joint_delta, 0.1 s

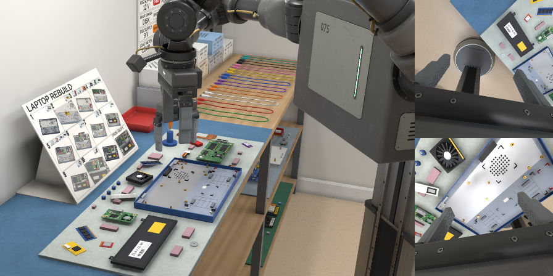R joints 80 80 -101 123 -71 -12 19, 328 -472 146, 0 4 -100, -93 -37 -1, 110. L joints 133 -9 -125 100 -41 35 -159, 457 -26 371, 0 0 -100, 0 -100 0, 110. Torso joints 842. Base. Camera 742 982 766, -31 -88 -37, -95 31 4

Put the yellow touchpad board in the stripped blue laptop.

R548483453500493494464500 L501500500500500501500500 T499 B500500500
